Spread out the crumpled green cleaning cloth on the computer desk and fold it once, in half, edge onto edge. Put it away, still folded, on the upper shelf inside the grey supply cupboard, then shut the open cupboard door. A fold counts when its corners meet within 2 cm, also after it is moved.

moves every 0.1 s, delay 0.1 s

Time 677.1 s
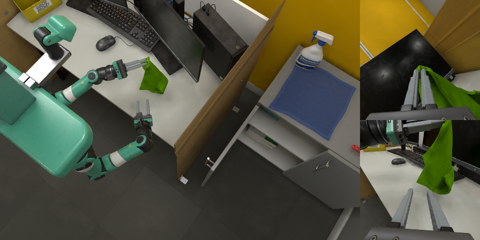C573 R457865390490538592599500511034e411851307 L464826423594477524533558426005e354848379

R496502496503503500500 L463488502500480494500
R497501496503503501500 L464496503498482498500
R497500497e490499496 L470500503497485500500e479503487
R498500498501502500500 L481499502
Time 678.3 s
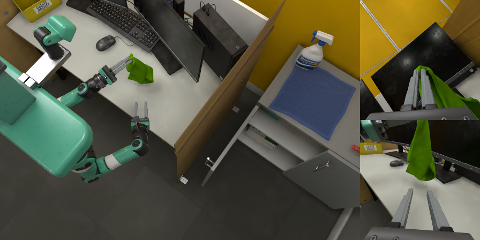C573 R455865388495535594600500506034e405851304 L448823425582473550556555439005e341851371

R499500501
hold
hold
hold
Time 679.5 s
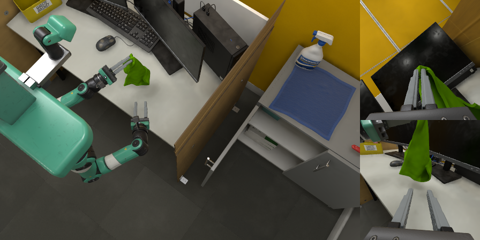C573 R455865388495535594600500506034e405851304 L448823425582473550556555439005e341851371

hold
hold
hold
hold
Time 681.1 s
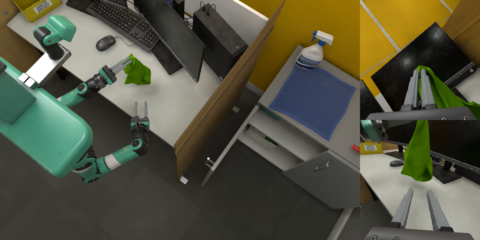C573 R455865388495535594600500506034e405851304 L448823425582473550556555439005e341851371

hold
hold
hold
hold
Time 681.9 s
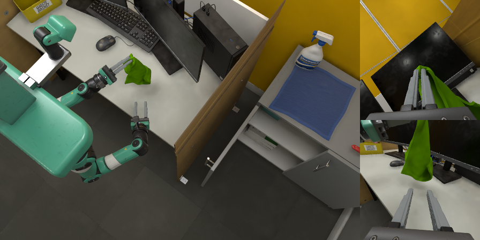C573 R455865388495535594600500506034e405851304 L448823425582473550556555439005e341851371

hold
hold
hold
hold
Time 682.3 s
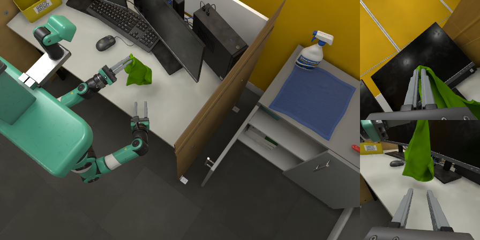C573 R455865388495535594600500506034e405851304 L448823425582473550556555439005e341851371

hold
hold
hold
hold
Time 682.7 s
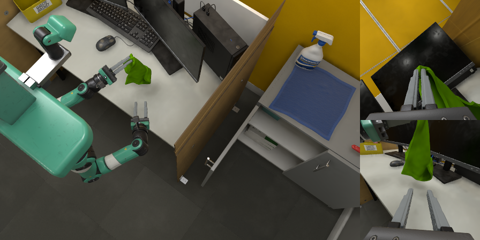C573 R455865388495535594600500506034e405851304 L448823425582473550556555439005e341851371

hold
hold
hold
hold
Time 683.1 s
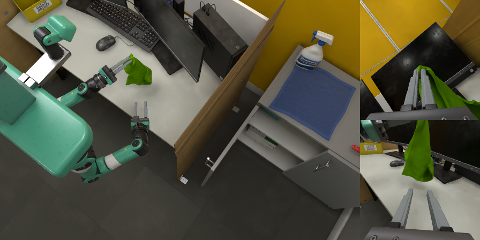C573 R455865388495535594600500506034e405851304 L448823425582473550556555439005e341851371

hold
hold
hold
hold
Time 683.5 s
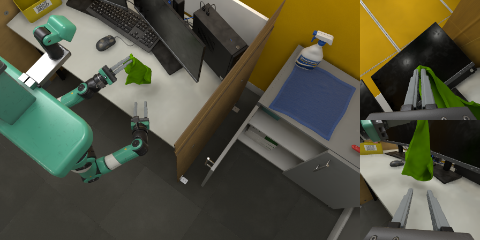C573 R455865388495535594600500506034e405851304 L448823425582473550556555439005e341851371

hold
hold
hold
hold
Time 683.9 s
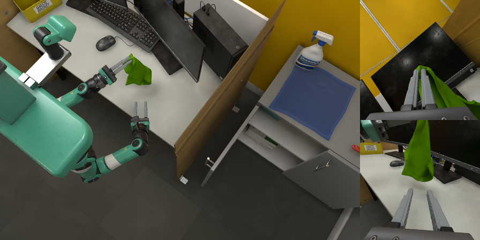C573 R455865388495535594600500506034e405851304 L448823425582473550556555439005e341851371

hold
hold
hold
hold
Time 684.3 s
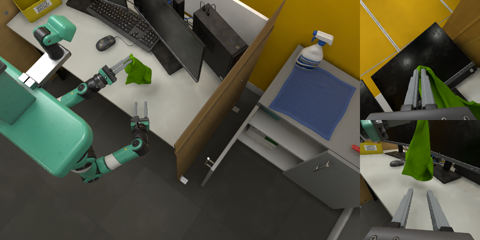C573 R455865388495535594600500506034e405851304 L448823425582473550556555439005e341851371

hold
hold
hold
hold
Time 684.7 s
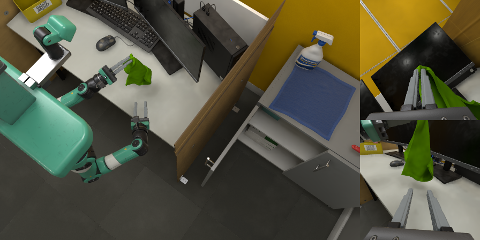C573 R455865388495535594600500506034e405851304 L448823425582473550556555439005e341851371

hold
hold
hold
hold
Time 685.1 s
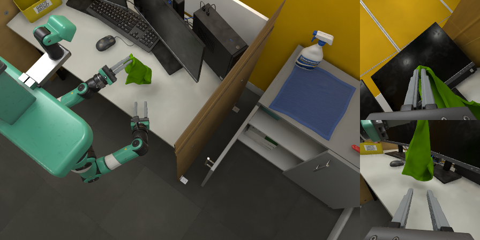C573 R455865388495535594600500506034e405851304 L448823425582473550556555439005e341851371

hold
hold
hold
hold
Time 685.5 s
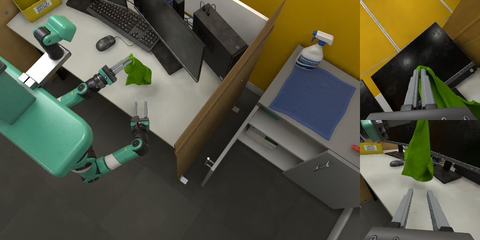C573 R455865388495535594600500506034e405851304 L448823425582473550556555439005e341851371

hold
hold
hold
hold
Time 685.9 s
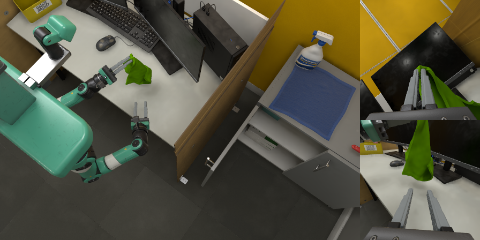C573 R455865388495535594600500506034e405851304 L448823425582473550556555439005e341851371

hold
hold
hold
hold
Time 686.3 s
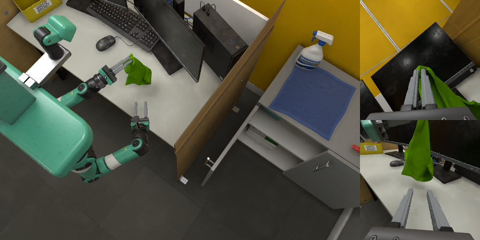C573 R455865388495535594600500506034e405851304 L448823425582473550556555439005e341851371

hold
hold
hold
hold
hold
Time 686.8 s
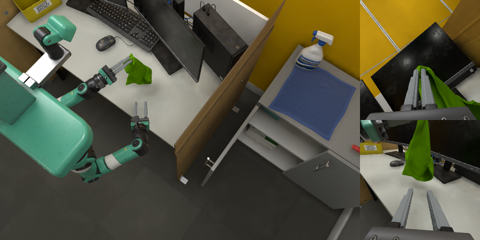C573 R455865388495535594600500506034e405851304 L448823425582473550556555439005e341851371

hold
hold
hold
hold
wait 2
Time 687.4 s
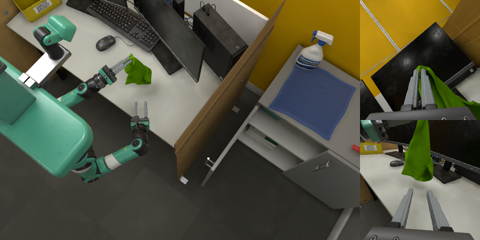C573 R455865388495535594600500506034e405851304 L448823425582473550556555439005e341851371

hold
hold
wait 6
R486495508507501500500
R473489516513503499500
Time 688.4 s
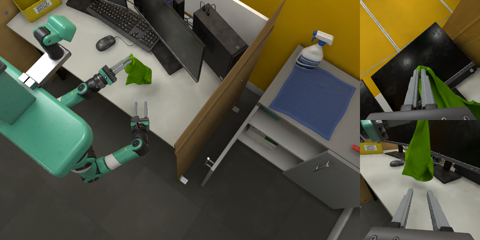C573 R455865388495534594600500506034e405851304 L448823425582472550556555439005e341851371

R467485519517505499500
R471483517517507498500
R480483514516509499500
R486484511514510499500
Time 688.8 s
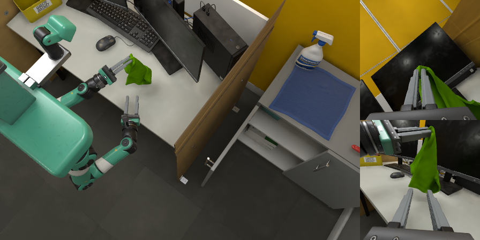C573 R444860395501515599600497499034e398849296 L448823425582472550556556439005e341851371

R491486509511511500500
R495489508508512500503
R498493507506512501500
R499496506504512501500
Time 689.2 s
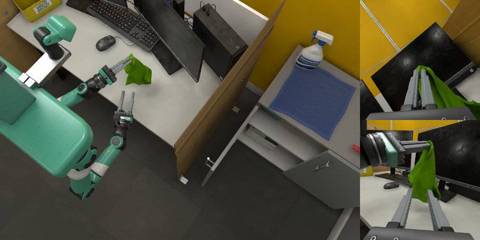C573 R441855398515503599599498485037e399847287 L448823425582472550556555439005e341851371

R499500506503512502500
R498502506501512502500
R496506506498512503500
R492510506496512503500
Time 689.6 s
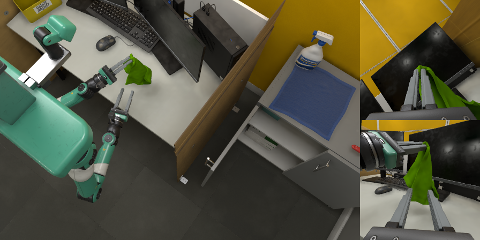C573 R440855400529500596596501471037e407847283 L448823425582473550556555439005e341851371

R488515506493511504503
R483518505492510503500
R478521502489508504500
R474522500488507503500
